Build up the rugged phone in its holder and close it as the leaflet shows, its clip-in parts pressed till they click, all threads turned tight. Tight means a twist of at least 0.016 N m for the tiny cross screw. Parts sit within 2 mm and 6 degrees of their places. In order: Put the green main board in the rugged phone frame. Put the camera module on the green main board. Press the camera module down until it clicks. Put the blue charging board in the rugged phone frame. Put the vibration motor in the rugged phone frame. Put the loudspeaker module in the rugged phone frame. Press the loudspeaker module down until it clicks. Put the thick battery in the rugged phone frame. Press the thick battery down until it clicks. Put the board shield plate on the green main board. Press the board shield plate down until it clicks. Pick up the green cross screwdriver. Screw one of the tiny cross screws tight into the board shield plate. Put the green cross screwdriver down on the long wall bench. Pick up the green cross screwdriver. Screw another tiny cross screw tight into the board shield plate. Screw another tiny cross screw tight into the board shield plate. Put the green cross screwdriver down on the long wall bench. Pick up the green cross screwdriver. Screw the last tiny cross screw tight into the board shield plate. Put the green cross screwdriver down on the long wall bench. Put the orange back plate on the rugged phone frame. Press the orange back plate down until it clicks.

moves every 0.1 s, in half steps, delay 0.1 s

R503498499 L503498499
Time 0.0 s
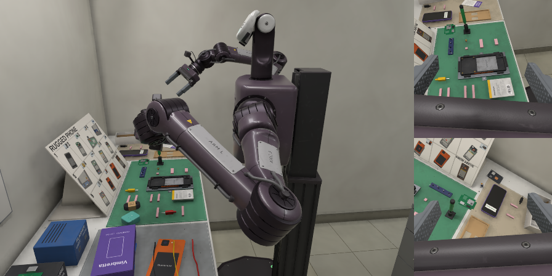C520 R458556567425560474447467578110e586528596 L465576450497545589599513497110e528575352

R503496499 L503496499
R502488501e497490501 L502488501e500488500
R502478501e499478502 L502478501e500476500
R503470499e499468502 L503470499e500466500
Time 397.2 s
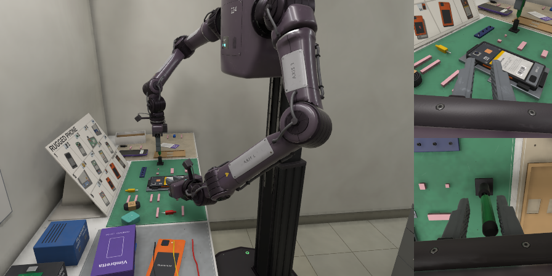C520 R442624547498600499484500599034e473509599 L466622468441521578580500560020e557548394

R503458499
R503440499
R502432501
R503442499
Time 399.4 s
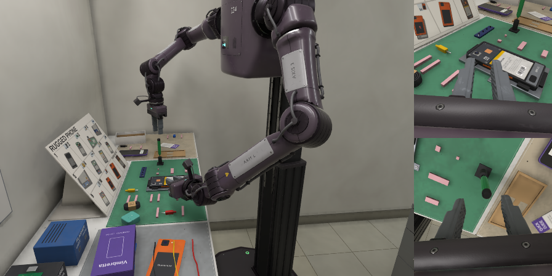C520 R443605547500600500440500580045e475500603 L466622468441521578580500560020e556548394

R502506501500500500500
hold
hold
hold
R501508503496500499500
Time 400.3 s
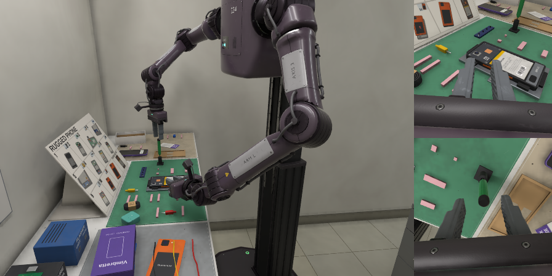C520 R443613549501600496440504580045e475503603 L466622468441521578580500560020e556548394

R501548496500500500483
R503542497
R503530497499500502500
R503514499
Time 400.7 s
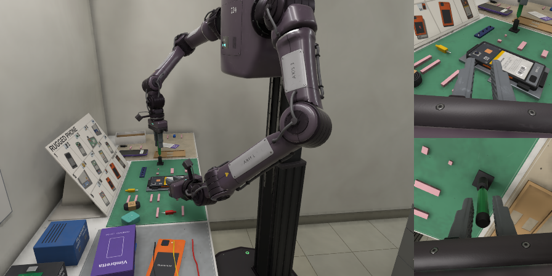C520 R443623548502600496440504580024e474507600 L466622468441521578580500560020e556548394

hold
hold
R503498499500500500476
hold
hold
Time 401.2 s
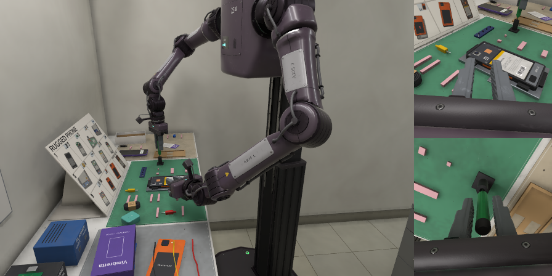C520 R443625548501600496440504580024e474507600 L466622468441521578580500560020e557548394

hold
hold
hold
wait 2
R503480499
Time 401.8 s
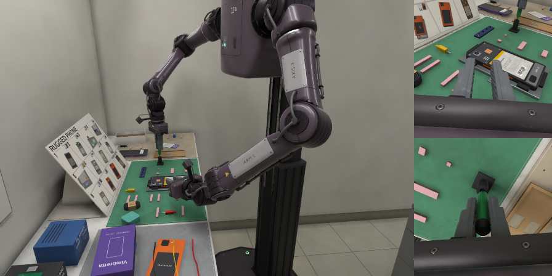C520 R443625548501600495440504580014e474507600 L466622468441521578580500560020e556548394

R502462501
R502452501
R500452496
R493468474504500501500
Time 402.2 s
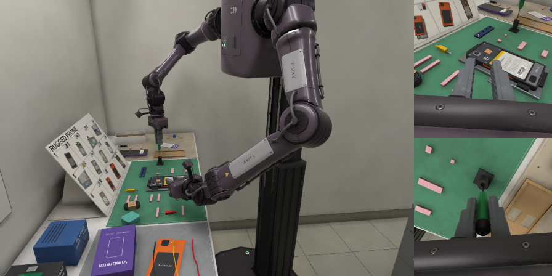C520 R442615548501600495440504580014e475503603 L466622468441521578580500560020e556548394

R484488445508500501500
R474500420508500501500e443534440
R468504409
R467506406
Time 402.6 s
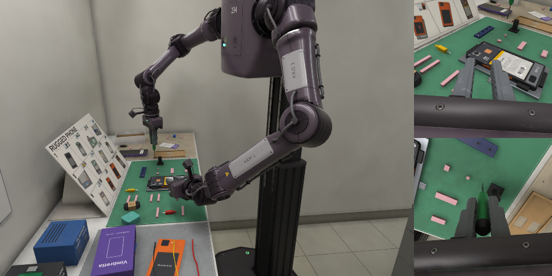C520 R438614535500600500440500580014e468508595 L466622468441521578580500560020e556548394

R470508408
R474508420
R479508437
R489510462
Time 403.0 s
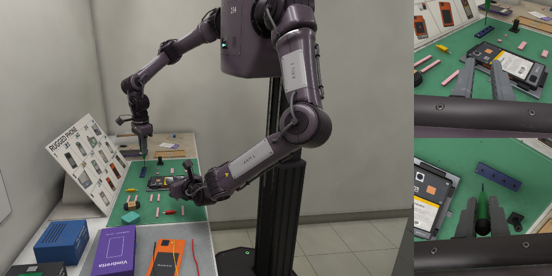C520 R430617515500600500440500580014e457516576 L466622467441521578580500560020e557548394

R497510486
R502506501
R504502501
hold
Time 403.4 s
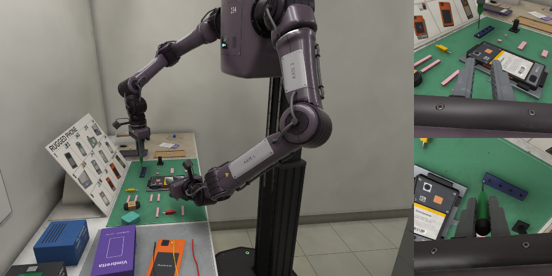C520 R429619513500600500440500580014e457517574 L467622468441521578580500560020e557548394

hold
hold
R502498501500482500500
R502498501500466500500
R501504503500466500500
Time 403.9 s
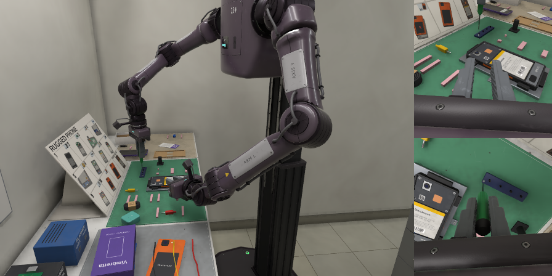C520 R430619513500600500436500577014e456517574 L466622467441521578580500560020e557548394

R501512503500470500500
R501512503499482502500
R503508503
R504504501
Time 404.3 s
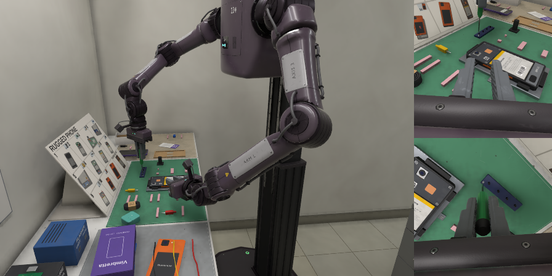C520 R429621513500600500421500561014e456517573 L466622468441521578580500560020e557548394

R502504501
R502504501
R502504501
hold
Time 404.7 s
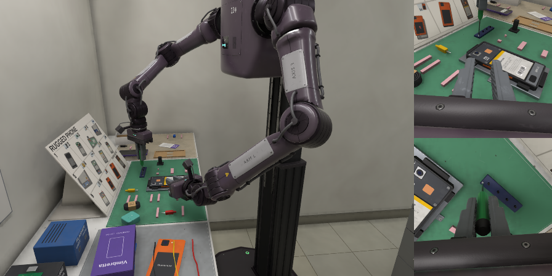C520 R430622513500600500421500561014e456517573 L466622468441521578580500560020e557548394

hold
hold
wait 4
R504490501
R504484501
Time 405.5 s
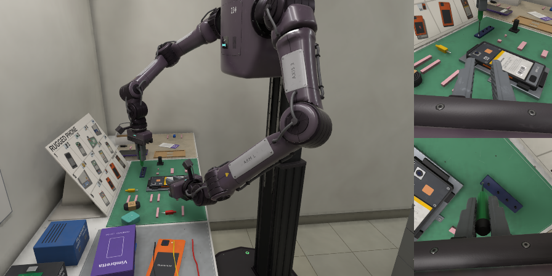C520 R430622514500600500421500561014e456517574 L466622468441521578580500560020e557548394

R502486501
hold
R502502501
R502506501
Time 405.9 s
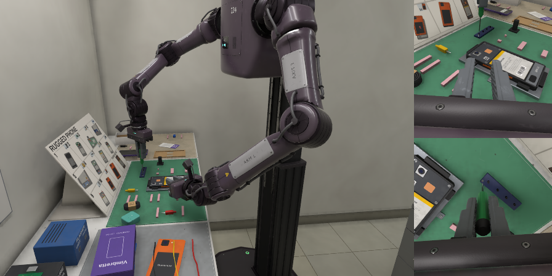C520 R430621514500600500421500561014e456516574 L467622468441521578580500560020e557548394

R503506499
R503504499
R502504501
R502504501
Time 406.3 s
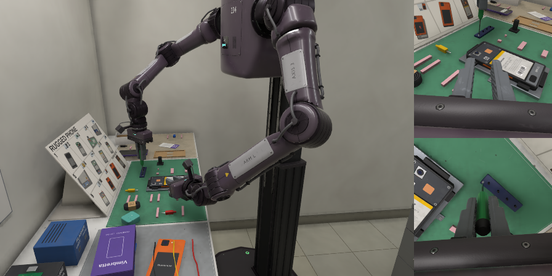C520 R430622514500600500421500561014e456517574 L466622468441521578580500560020e557548394

R502502501
hold
hold
R502490501
R503482499
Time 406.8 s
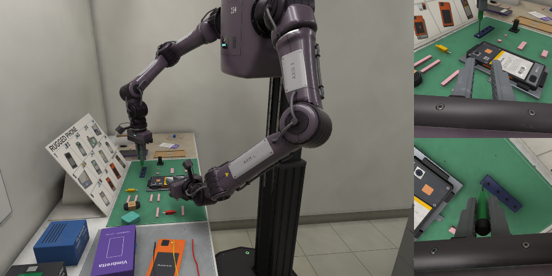C520 R430623514500600500421500561014e456517574 L466622468441521578580500560020e557548394

R503486499
hold
R502502501
R502506501
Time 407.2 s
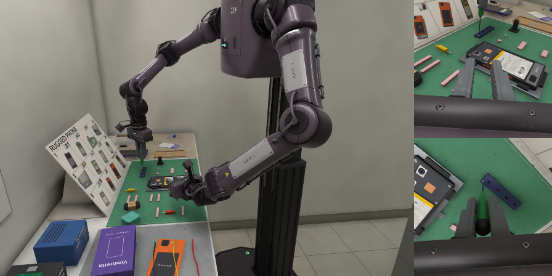C520 R430621514500600500421500561014e456516574 L467622468441521578580500560020e557548394

R503506499
R503504499
R502504501
R502504501
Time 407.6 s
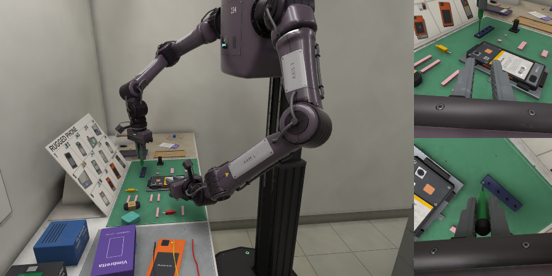C520 R430622513500600500421500561014e456517573 L466622468441521578580500560020e557548394

hold
hold
hold
R502500501
R502502501
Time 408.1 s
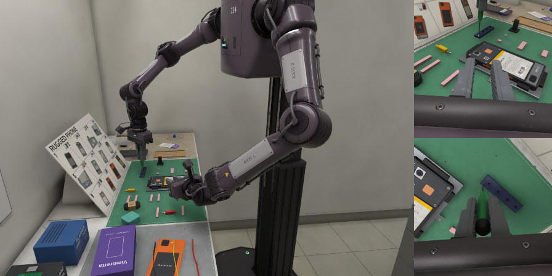C520 R430623513500600500421500561014e456517573 L466622468441521578580500560020e557548394

R502502501
hold
R502500501
hold
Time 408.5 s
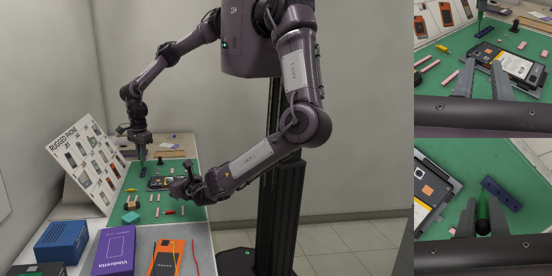C520 R430623513500600500421500561014e456518573 L467622468441521578580500560020e557548394

hold
hold
hold
R502478501
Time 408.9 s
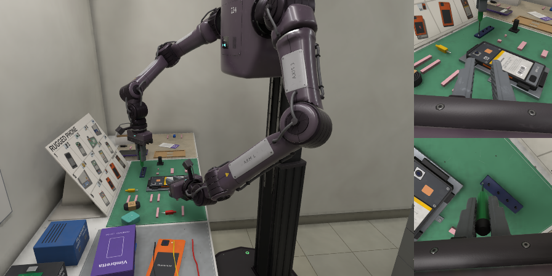C520 R430623514500600500421500561014e456518573 L466622468441521578580500560020e557548394

R502460501
R502468501
R504486500
hold
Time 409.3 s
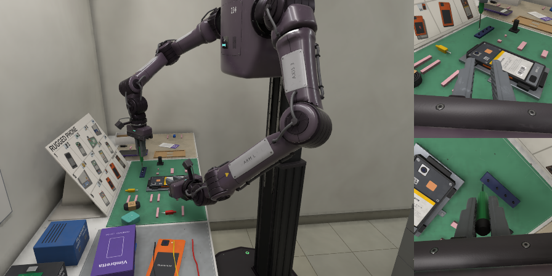C520 R430617514500600500421500561014e456515575 L467622468441521578580500560020e557548394

hold
hold
R502496501
R504494500500496500500
R517490496500478500500
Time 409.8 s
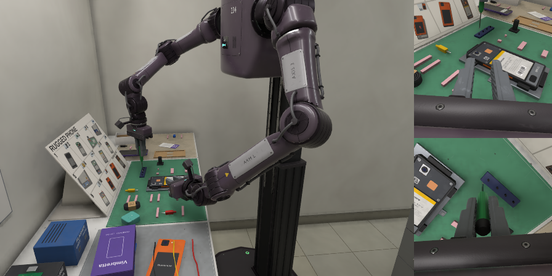C520 R430617513500600500420500560014e456515575 L466622468441521578580500560020e557548394

R533486491500460500500
R551488485502442501500
R563494481502426501500
R565496480500420500500
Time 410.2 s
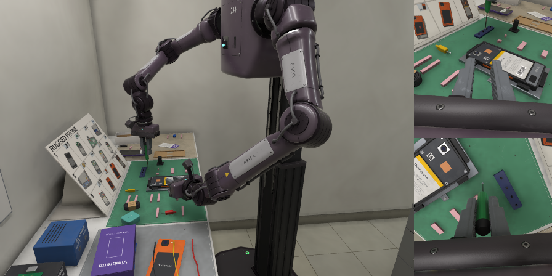C520 R438615511499600500404499528014e456514576 L466622468441521578580500560020e557548394

R563496479501422498500
R554498482501432498500
R546498485500446500500
R529504492500468500500
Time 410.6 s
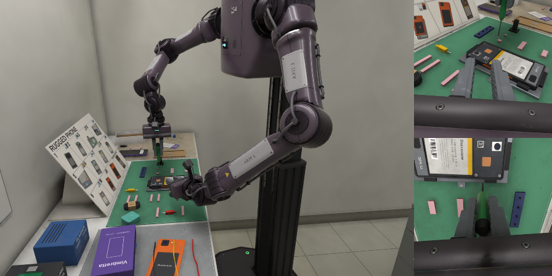C520 R452615506500600500405500469014e455514573 L467622467441521578580500560020e557548394

R511510498500488500500
R504508501
hold
hold
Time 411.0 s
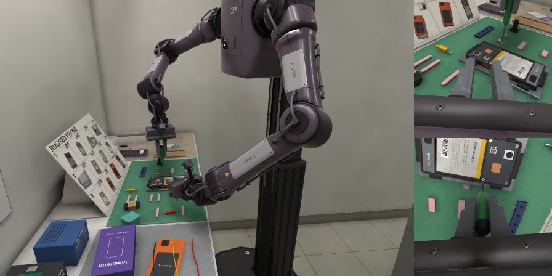C520 R453616506500600500407500464014e455514573 L466622467441521578580500560020e557548394

R500506500
R500514500498500499500
R500512500
R499508502
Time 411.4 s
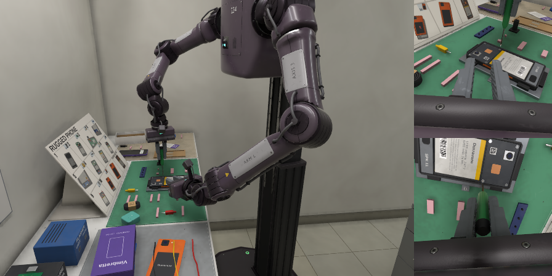C520 R453618506500600500407500464014e455515572 L466622467441521578580500560020e557548394

R502506501
R504506501
R502504501
R503504499
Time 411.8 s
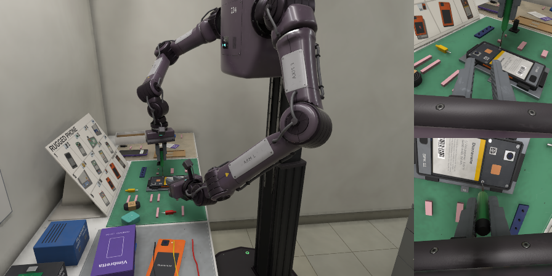C520 R453620506500600500407500464014e455516572 L466622468441521578580500560020e557548394

hold
hold
hold
R499490502
R499482502
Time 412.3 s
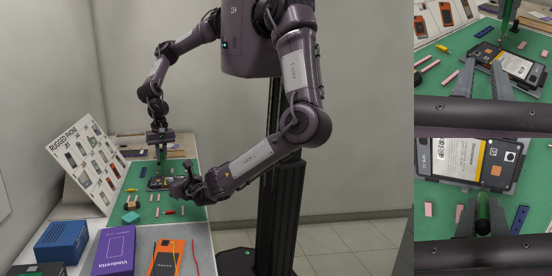C520 R453620506500600500407500464014e455516572 L466622467441521578580500560020e557548394

hold
hold
R502502501
R502504501
